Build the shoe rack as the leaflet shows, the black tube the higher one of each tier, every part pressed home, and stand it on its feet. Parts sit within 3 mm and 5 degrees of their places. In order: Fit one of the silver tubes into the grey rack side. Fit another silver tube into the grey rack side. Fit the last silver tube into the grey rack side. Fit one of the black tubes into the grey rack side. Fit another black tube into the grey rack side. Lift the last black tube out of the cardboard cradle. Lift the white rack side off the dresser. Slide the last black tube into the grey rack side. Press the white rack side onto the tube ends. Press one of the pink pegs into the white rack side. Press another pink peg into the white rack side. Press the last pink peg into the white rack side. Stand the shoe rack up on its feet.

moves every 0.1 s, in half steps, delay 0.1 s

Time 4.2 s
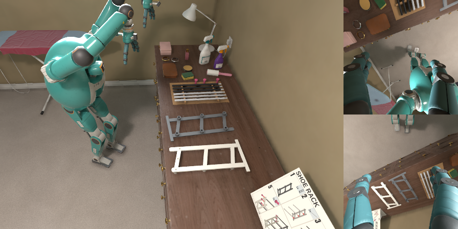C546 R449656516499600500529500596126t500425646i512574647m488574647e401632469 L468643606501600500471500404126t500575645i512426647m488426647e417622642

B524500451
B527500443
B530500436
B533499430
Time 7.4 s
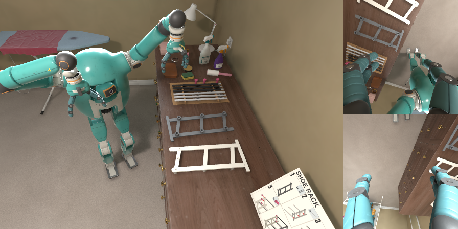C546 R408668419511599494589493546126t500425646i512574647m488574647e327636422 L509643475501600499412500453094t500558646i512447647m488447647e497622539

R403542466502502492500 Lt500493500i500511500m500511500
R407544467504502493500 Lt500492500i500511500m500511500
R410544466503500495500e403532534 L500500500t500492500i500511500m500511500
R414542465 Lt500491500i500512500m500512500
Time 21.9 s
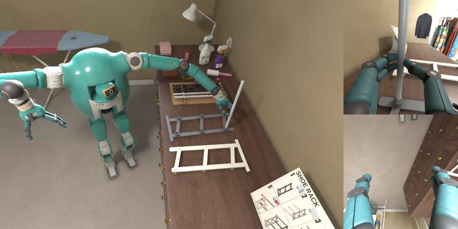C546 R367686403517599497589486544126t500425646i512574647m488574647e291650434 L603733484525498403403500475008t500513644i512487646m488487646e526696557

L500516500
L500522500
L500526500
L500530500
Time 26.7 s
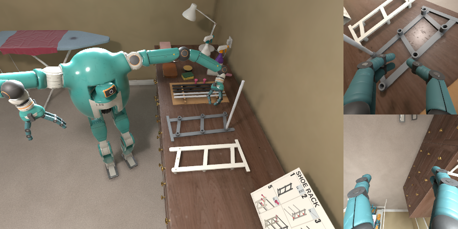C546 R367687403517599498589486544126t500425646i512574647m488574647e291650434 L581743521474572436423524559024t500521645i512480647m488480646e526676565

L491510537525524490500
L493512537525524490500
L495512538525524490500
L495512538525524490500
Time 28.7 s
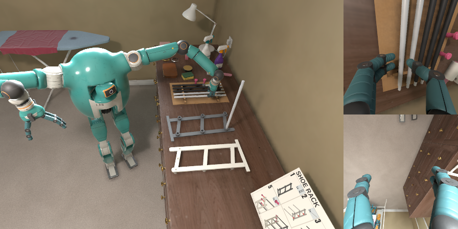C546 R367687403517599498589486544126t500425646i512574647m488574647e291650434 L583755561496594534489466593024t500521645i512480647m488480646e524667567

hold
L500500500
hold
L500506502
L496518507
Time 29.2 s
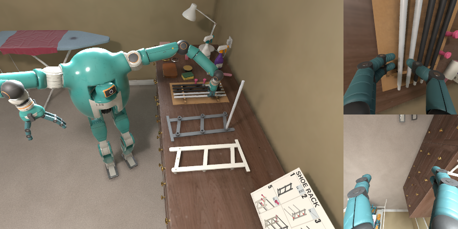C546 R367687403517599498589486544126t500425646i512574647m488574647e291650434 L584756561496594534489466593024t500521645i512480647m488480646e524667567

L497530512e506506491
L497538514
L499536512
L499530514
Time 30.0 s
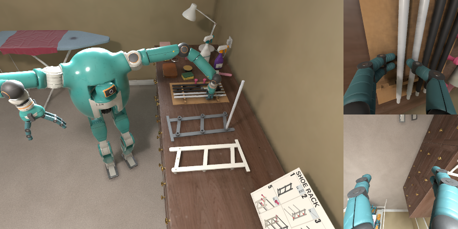C546 R367687403517599498589486544126t500425646i512574647m488574647e291650434 L583765565496594534489466593024t500521645i512480647m488480646e525670565

hold
Lt500496500i500505500m500505500
hold
Lt500496500i500505500
Lt500496500i500505500m500505500
Lt500496500i500505500m500505500
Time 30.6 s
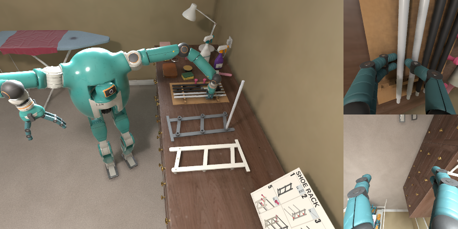C546 R367687403517599498589486544126t500425646i512574647m488574647e291650434 L583765565496594534489466593015t500516645i512485647m488485647e525670565

Lt500496500i500501500m500502500
Lt500493497i500506497m500506497
Lt500477488i500518491m500517491
Lt500466477i500529484m500528484
Lt500464474i500531483m500530483
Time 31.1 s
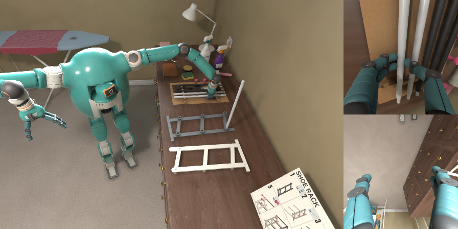C546 R367687403517599498589486544126t500425646i512574647m488574647e291650434 L583766565496594534489466593010t500514645i512487646m488487646e525670565

L500488500
L500468500t500466477i500531483
L498448491498498501500m500531483
L496436481493494504500i500532482
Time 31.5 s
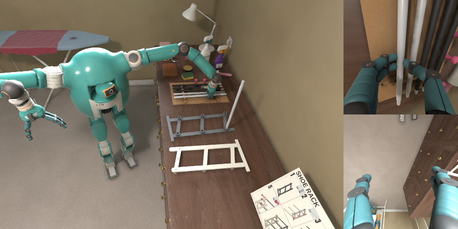C546 R367687403517599498589486544126t500425646i512574647m488574647e291650434 L583761565496594534489466593008t500512643i512487646m488487646e524667567

L490440465485488509500
L485454451478482513500
L484464440473480516500
L484468438473480518500
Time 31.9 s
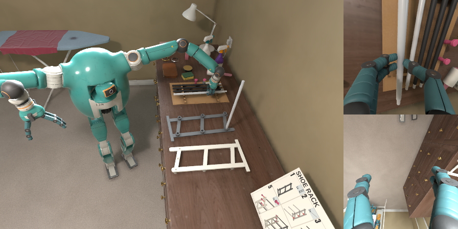C546 R367687403517599498589486544126t500425646i512574647m488574647e291650434 L580749556486597520481477596008t500512643i512487646m488487646e523664568

L482470438473480516500
L480468438473478516500
L482468440473478518500
L481468442473480518500
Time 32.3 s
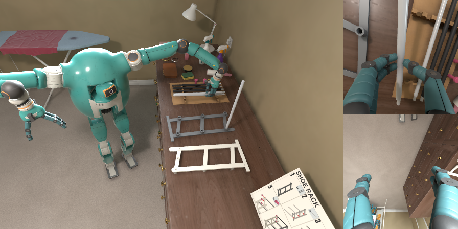C546 R367687403517599498589486544126t500425646i512574647m488574647e291650434 L575742542472596497468493595008t500512643i512487646m488487646e524665566

L479468441473480516500
L479468443473480516500
L476468445473480518500
L476468447473480518500
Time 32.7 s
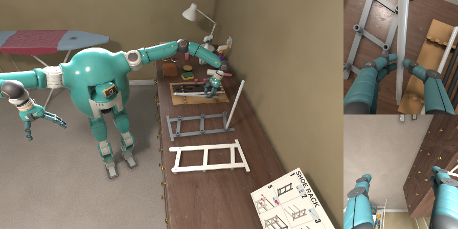C546 R367687403517599498589486544126t500425646i512574647m488574647e291650434 L570735529462589474454507589008t500512643i512487646m488487646e524664567

L474468448472480520500
L471468450474482521500
L471468450474482521500
L472470446474482522500
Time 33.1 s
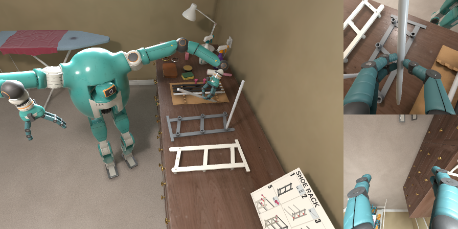C546 R367687403517599498589486544126t500425646i512574647m488574647e291650434 L564728517455575452441515579008t500512643i512487646m488487646e523663570

L473476440474482522500
L478480431476482523500
L481484425476482523500
L483488418476480523500
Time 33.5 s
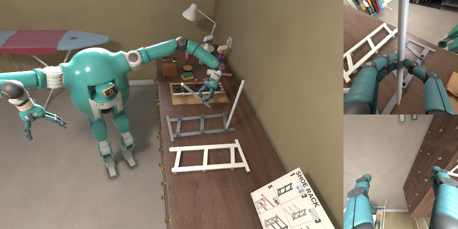C546 R367687403517599498589486544126t500425646i512574647m488574647e291650434 L558722503451556433428517567008t500512643i512487646m488487646e523664570

L488494421476480523500
L496498431478482523500
L503502445478480523500e512518478
L508506457476480523500
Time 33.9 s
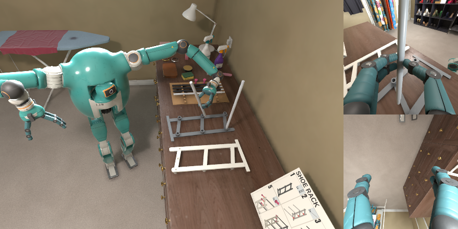C546 R367687403517599498589486544126t500425646i512574647m488574647e291650434 L556720486453535419417513554008t500512643i512487646m488487646e525667566

L512510468476480521500
L516516477478480521500
L518514484479482520500t500467478i500532481
L517512488481484518500
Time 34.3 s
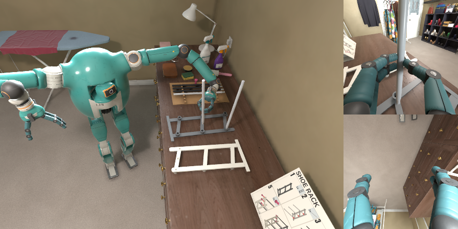C546 R367687403517599498589486544126t500425646i512574647m488574647e291650434 L559722479462513408408506539008t500512643i512487646m488487646e527674562

L515510491486486515500
L510508494489490510500
L505506495492494506500
hold
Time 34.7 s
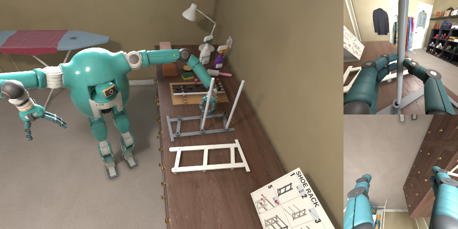C546 R367687403517599497589486544126t500425646i512574647m488574647e291650434 L562724477470501405405500530008t500512643i512487646m488487646e527679560

hold
hold
L502502500
L504506499
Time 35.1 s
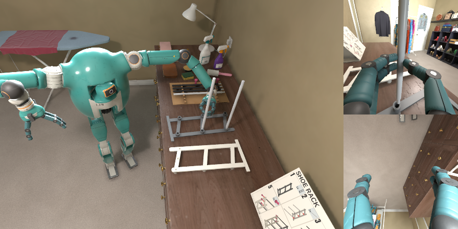C546 R367687403517599497589486544126t500425646i512574647m488574647e291650434 L563724477470500405405500530008t500512643i512487646m488487646e527679560

L504508499498500500500
L502510500
L500510500
L500510500
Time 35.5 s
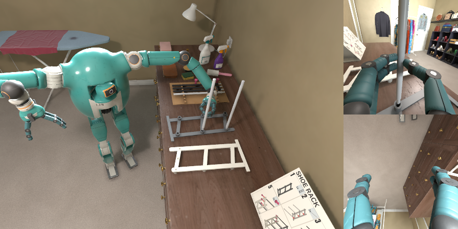C546 R367687403517599498589486544126t500425646i512574647m488574647e291650434 L563726477470499405405500530008t500512643i512487646m488487646e527681559

L500510500
L500512500t500467479m500532482
L500512500
L500512500
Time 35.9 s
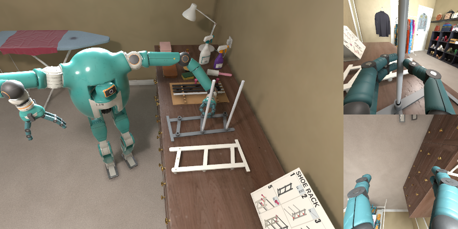C546 R367687403517599498589486544126t500425646i512574647m488574647e291650434 L563729477470499405405500530008t500512644i512487646m488487646e528683558

L500510500
L500510500
L500510500
L500512500
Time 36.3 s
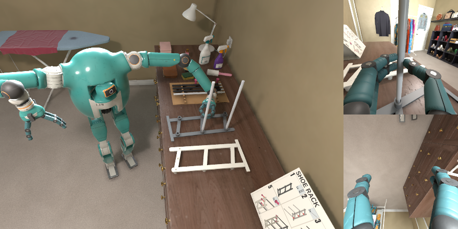C546 R367687403517599498589486544126t500425646i512574647m488574647e291650434 L563731477470499405405500530008t500512644i512487646m488487646e528685557

L500512500
L500512500
L500510500
L500514500
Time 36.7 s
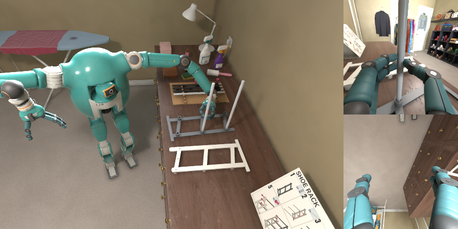C546 R367686403517599497589486544126t500425646i512574647m488574647e291650434 L563733477470498405405501530008t500512644i512487646m488487646e528687556

L500518500
L502524500
L502528500
L500532502t500466476i500531483m500530483
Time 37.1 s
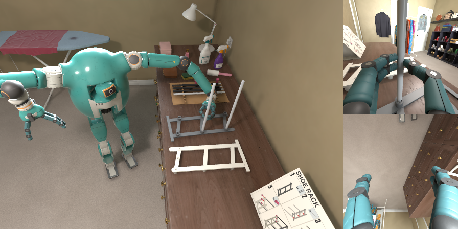C546 R367687403517599498589486544126t500425646i512574647m488574647e291650434 L564733476470497405405501530008t500512644i512487646m488487646e528689555

R504500499 L502502500500500500500
hold
hold
hold
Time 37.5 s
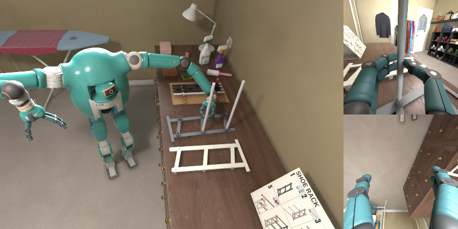C546 R367687403517599498589486544126t500425646i512574647m488574647e292650434 L564733477470496405404501530008t500512643i512487646m488487646e528689556

hold
hold
L500500500
hold
L500498500
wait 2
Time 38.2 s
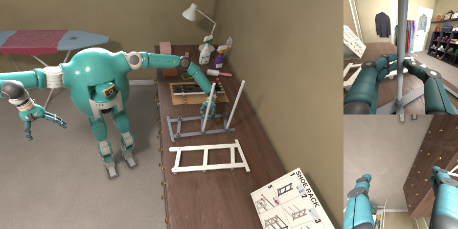C546 R367687403517599497589486544126t500425646i512574647m488574647e291650434 L564733477470497405404501530010t500513644i512486647m488486646e528689556

Lt500481490i500517493m500516493
Lt500499500i500501500m500501500
Lt500501500i500499500m500499500
Lt500502500i500497500m500498500
Lt500503499i500497499m500497499
hold
Lm500498500
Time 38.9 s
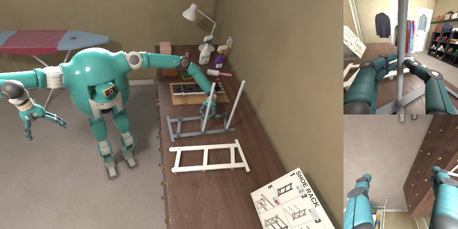C546 R367687403517599497589486544126t500425646i512574647m488574647e291650434 L564733477470497405405501530017t500517643i512483646m488483646e528689556

Lt500502501i500497501m500497501
L503500511t500502502
L509500531t500503502
L510502552502502499500i500499500
L506502569508506494500t500502500m500499500
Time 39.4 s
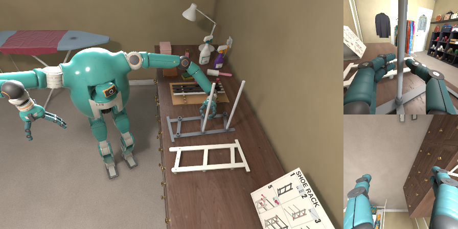C546 R367687403517599498589486544126t500425646i512574647m488574647e291650434 L565733481470497405405501530021t500519645i512481647m488481647e527689558

L494498575514510487500
L481496569519514482500t500501500
L472496563524518479500
L471498561526520478500
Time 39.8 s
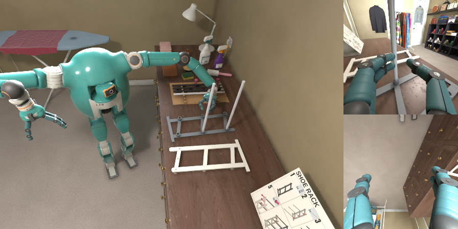C546 R367687403517599497589486544126t500425646i512574647m488574647e291650434 L563733496463511408408508538023t500521645i512480647m488480647e526680565

L473498561526520478500
L477500562524520477500
L481502559524520479500
L486504556526520479500
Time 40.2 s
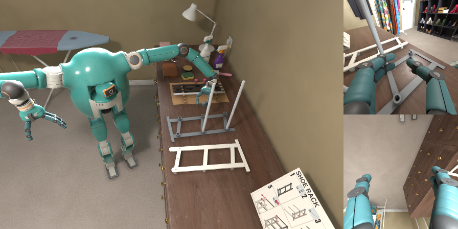C546 R367687403517599498589486544126t500425646i512574647m488574647e291650434 L558733510454535418416515553024t500521645i512480647m488480647e524670571

L491506555526520479500
L497510555526520479500
L502512552526520479500
L508514551526520479500
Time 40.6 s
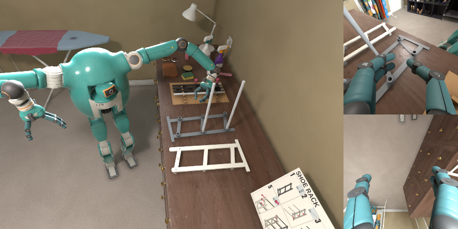C546 R367687403517599498589486544126t500425646i512574647m488574647e291650434 L556736523451557434428516567024t500521645i512480647m488480647e521664574

L510516552525520481500
L512516552525520481500
L512514550526520479500
L512512550526520479500
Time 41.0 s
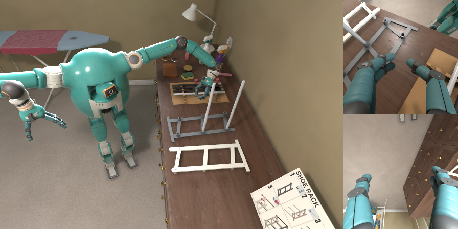C546 R367687403517599498589486544126t500425646i512574647m488574647e291650434 L559740535453575453441512580024t500521645i512480647m488480647e521662575

L514512553525522481500
L515510555525522481500
L518510554525520481500
L519510550525520481500
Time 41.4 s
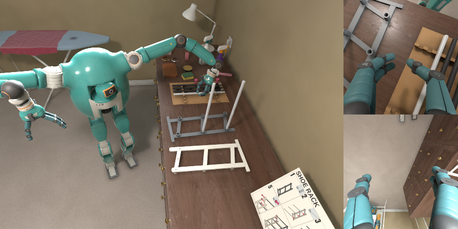C546 R367687403517599498589486544126t500425646i512574647m488574647e291650434 L563743548461589479457503590024t500521645i512480647m488480647e519660576

L522514546525522481500
L526516545527522482500
L531518543527520482500
L534522537527520482500
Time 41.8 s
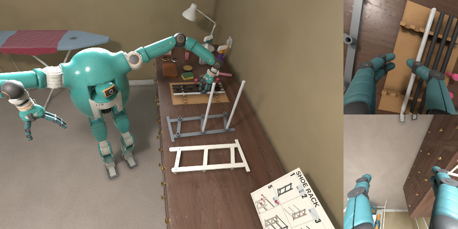C546 R367687403517599498589486544126t500425646i512574647m488574647e291650434 L568746558471596499470491595024t500521645i512480647m488480647e519660576

L537524536527520482500
L538526532525520483500
L538524528524518485500
L533522525522516487500
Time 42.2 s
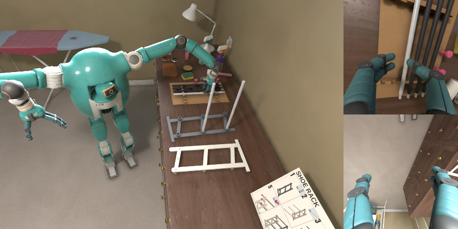C546 R367687403517599498589486544126t500425646i512574647m488574647e291650434 L576751566485597521482476595024t500521645i512480647m488480647e521663573

L526518521517514488500
L519514515513510491500
L512508509508506494500
hold
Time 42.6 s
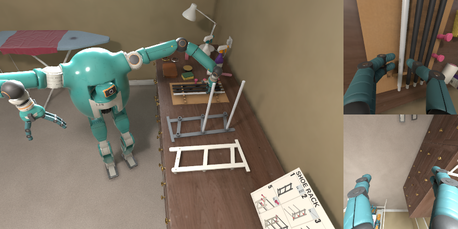C546 R367687403517599498589486544126t500425646i512574647m488574647e291650434 L582755570495594533488466593024t500521645i512480647m488480647e522666572

hold
L500500500
hold
L499508504
L498520508
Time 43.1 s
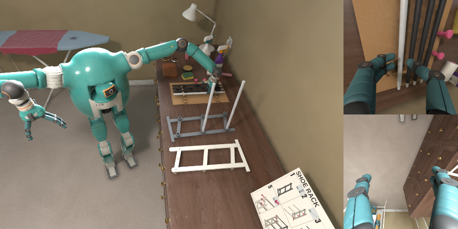C546 R367687403517599498589486544126t500425646i512574647m488574647e291650434 L583755570496594534488466593024t500521645i512480647m488480647e522666572

L497532512
L496540516
L496540516e509516490
L499530512502502500500e504512491
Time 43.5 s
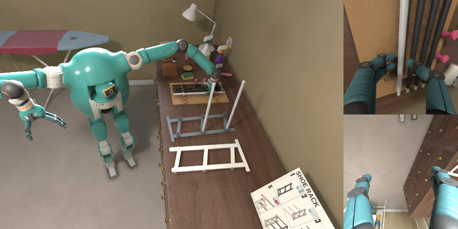C546 R367687403517599498589486544126t500425646i512574647m488574647e291650434 L582762573496594534488466593024t500521645i512480647m488480647e524669571

L499518504e506510493
L499508504500500500500e500502498
hold
hold
